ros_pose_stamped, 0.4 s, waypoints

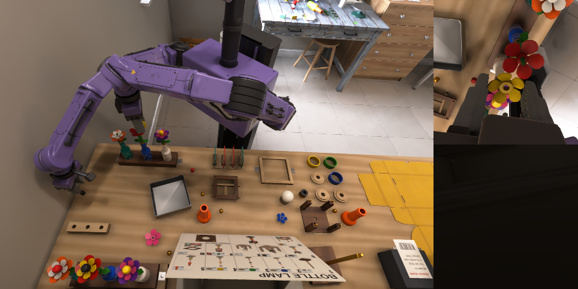R 682 -195 66, 9 -12 -99, -77 -64 1, 31. L 408 -96 267, -1 1 -100, -58 -82 0, 40. Base. Camera 625 390 833, -47 -34 -81, -64 77 5
right_pose: {position: {x: 0.6816, y: -0.1950, z: 0.0659}, orientation: {x: 0.903, y: -0.423, z: 0.064, w: 0.035}}
right_gripper: {position: 0.0313}
left_pose: {position: {x: 0.4083, y: -0.0958, z: 0.2671}, orientation: {x: -0.953, y: 0.304, z: 0.007, w: 0.001}}
left_gripper: {position: 0.0396}
base: {forward: 0.0000, left: 0.0000, turn_left: 0.000}

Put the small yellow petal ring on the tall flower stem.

right_pose: {position: {x: 0.6849, y: -0.1952, z: 0.0621}, orientation: {x: 0.899, y: -0.430, z: 0.071, w: 0.034}}
left_pose: {position: {x: 0.4293, y: -0.1126, z: 0.2655}, orientation: {x: -0.958, y: 0.287, z: 0.001, w: -0.002}}
left_gripper: {position: 0.0378}
base: {forward: 0.0001, left: 0.0000, turn_left: 0.000}
